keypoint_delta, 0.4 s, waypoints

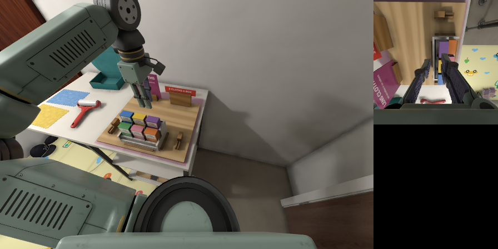R -144 295 353, 0 100 0, -25 0 -97, 24. Base. Camera 501, 0 78 63, 100 0 0

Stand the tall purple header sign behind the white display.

R446492651500500505500501505 B500500500
